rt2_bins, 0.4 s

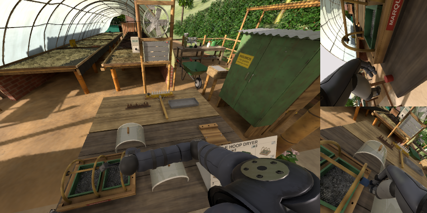R 451 -30 150, 2 5 -100, 95 -30 0, 0, tips 14 41 125, 24 48 125, 6 51 125, -10 40 64, -21 39 57. L 393 386 65, 22 67 -71, -95 31 0, 34, tips 14 -23 124, 24 -71 125, 6 -71 125, -10 -40 66, -22 -39 60. Base. Head -28 38. Camera 126 -41 776, 69 -37 -62, -48 -88 0

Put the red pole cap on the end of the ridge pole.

0 128 128 128 128 128 128 255 128 128 128 128 128 128 128 128 128 128 128 128 128 128 128 127 130 103 128 128 128 165 128 128 128 128 128 128 128 128 128 128 128 128 128 128 128 128 128 128 128 128
